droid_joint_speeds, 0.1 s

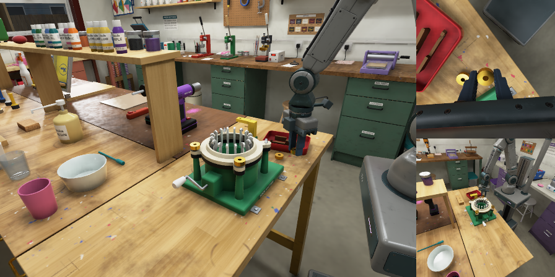R joints 31 15 15 140 -9 26 -50, 365 -93 918, 0 0 -100, -67 74 0, 26. Torso joints 532. Camera 316 643 1312, 39 -80 -44, -91 -42 -4

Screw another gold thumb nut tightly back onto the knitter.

[0.18, -0.40, 0.44, -0.28, 0.21, 0.66, -1.60, 0.99, 0.000]
